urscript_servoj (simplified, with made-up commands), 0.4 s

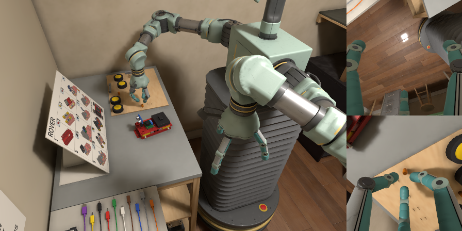R joints 92 48 -104 104 -119 93 -91, 486 -261 61, 0 0 -100, 49 -87 0, 24, tips 0 -20 147, 17 10 147, -17 10 146. L joints 133 72 -101 120 -117 140 -93, 332 369 313, 0 0 -100, 0 -100 0, 142, tips 0 82 147, 71 -41 147, -71 -41 147. Torso joints 329. Base. Camera 596 734 825, -20 -72 -67, -96 28 -2
right: servoj([1.6129, 0.8408, -1.8118, 1.8166, -2.0796, 1.6260, -1.5960])
right: rq_move(212)
right: set_thumb([0.000, -0.020, 0.147])
right: set_index([0.017, 0.010, 0.147])
right: set_middle([-0.017, 0.010, 0.146])
left: servoj([2.3231, 1.2544, -1.7562, 2.0967, -2.0400, 2.4516, -1.6162])
left: rq_move(0)
left: set_thumb([0.000, 0.082, 0.147])
left: set_index([0.071, -0.041, 0.147])
left: set_middle([-0.071, -0.041, 0.147])
set_torso([0.329])
set_base([0.000, 0.000, 0.0000])

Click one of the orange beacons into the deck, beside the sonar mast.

right: servoj([1.5424, 0.8338, -1.8142, 1.7916, -2.1095, 1.5601, -1.5648])
right: set_index([0.017, 0.010, 0.146])
set_base([0.000, 0.000, 0.0002])
